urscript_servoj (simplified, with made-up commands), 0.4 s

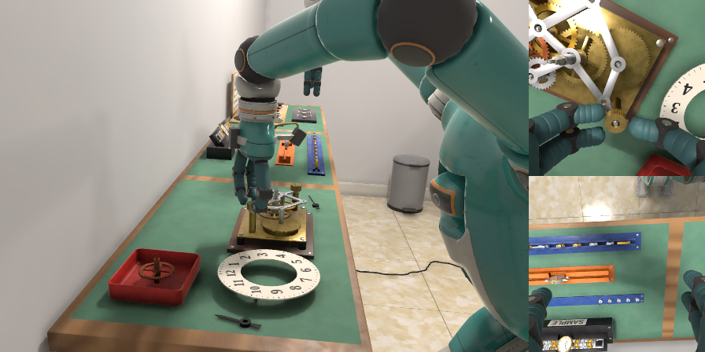R joints 150 98 -89 107 -61 110 134, 416 -338 212, 0 0 -100, 0 100 0, 126, tips 0 -75 146, 12 74 147, -12 74 147. L joints 149 65 -113 103 -62 74 169, 508 153 68, 0 -1 -100, -37 93 -1, 20, tips 0 19 129, 12 -18 131, -12 -18 130. Torso joints 359. Base. Camera 446 903 355, 6 -95 -30, -100 -8 5
right: servoj([2.6252, 1.7120, -1.5532, 1.8686, -1.0670, 1.9178, 2.3407])
right: rq_move(0)
right: set_thumb([0.000, -0.075, 0.146])
right: set_index([0.012, 0.074, 0.147])
right: set_middle([-0.012, 0.074, 0.147])
left: servoj([2.5994, 1.1338, -1.9636, 1.7928, -1.0740, 1.2893, 2.9490])
left: rq_move(214)
left: set_thumb([0.000, 0.019, 0.129])
left: set_index([0.012, -0.018, 0.131])
left: set_middle([-0.012, -0.018, 0.130])
set_torso([0.359])
set_base([0.000, 0.000, 0.0000])

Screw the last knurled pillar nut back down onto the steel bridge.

left: servoj([2.5938, 1.1349, -1.9564, 1.7921, -1.0770, 1.2934, 2.9122])
left: rq_move(235)
left: set_thumb([0.000, 0.014, 0.129])
left: set_index([0.012, -0.013, 0.130])
left: set_middle([-0.012, -0.013, 0.130])
set_base([0.000, 0.000, -0.0001])
